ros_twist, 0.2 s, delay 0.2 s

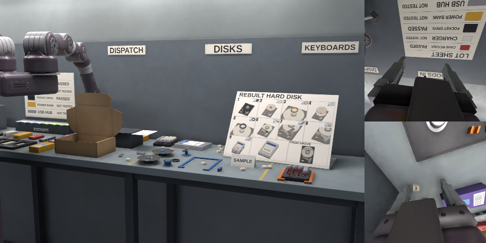R 478 96 863, 1 1 -100, -99 -12 -1, 76. L 250 346 1128, 97 22 -7, -20 96 18, 94. Base. Camera -677 -1599 1245, 73 67 -15, 68 -74 0

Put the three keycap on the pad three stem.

right_twist: {linear: {x: 0.001, y: 0.002, z: 0.004}, angular: {x: 0.00, y: 0.00, z: 0.00}}
right_gripper: {position: 0.076}
left_twist: {linear: {x: 0.000, y: 0.000, z: 0.000}, angular: {x: 0.00, y: 0.00, z: 0.00}}
left_gripper: {position: 0.094}
cmd_vel: {linear: {x: 0.000, y: 0.000}, angular: {z: 0.00}}
